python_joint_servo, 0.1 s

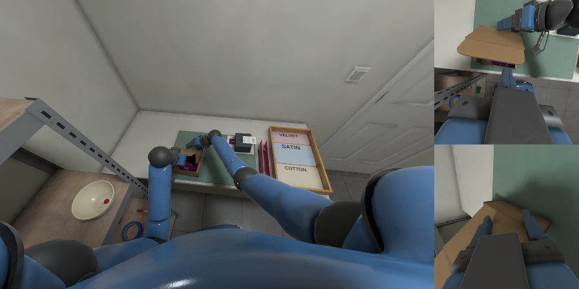R joints -17 33 48 39 -57 1, 647 85 109, 25 63 -73, 12 -77 -63, 68. L joints -12 0 131 2 -104 -4, 474 124 266, 45 -13 -88, -29 -96 0, 0. Torso joints 740. Base. Head -7 55. Camera 102 -9 896, 57 -7 -82, -12 -99 0
right.servo_j([-0.303, 0.571, 0.842, 0.680, -1.000, 0.014])
right.gripper.move(0.068)
left.servo_j([-0.206, 0.001, 2.291, 0.042, -1.808, -0.065])
left.gripper.move(0.000)
torso.move(0.740)
base.move(0.000, 0.000, 0.000)
head.move(-0.121, 0.959)

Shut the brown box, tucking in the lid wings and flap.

right.servo_j([-0.300, 0.566, 0.843, 0.681, -0.986, 0.094])
left.servo_j([-0.209, 0.140, 2.170, 0.039, -1.942, -0.069])
left.gripper.move(0.001)
head.move(-0.120, 0.959)
